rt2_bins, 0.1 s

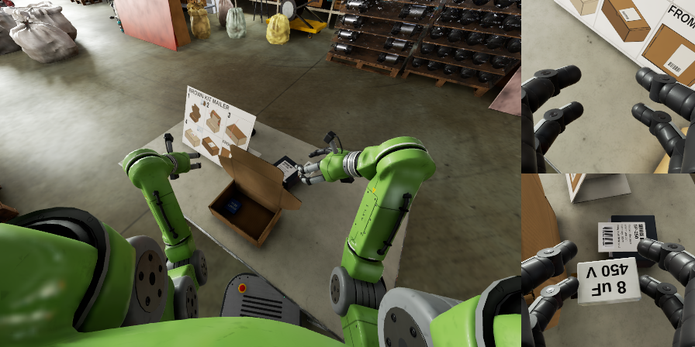R 465 -88 270, 47 51 -72, 76 -64 5, 50, tips 18 -33 146, 18 33 147, -18 34 146, -18 -35 146. L 485 345 198, 69 15 -71, 21 -98 0, 45, tips 18 31 146, 18 -31 147, -18 -31 147, -18 31 147. Base. Camera 104 11 699, 58 8 -81, 14 -99 0

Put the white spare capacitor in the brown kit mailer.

0 111 133 131 128 129 137 154 128 128 128 128 128 128 128 127 128 128 128 128 128 128 128 128 128 128 163 128 128 128 128 128 128 128 128 128 128 128 128 128 128 128
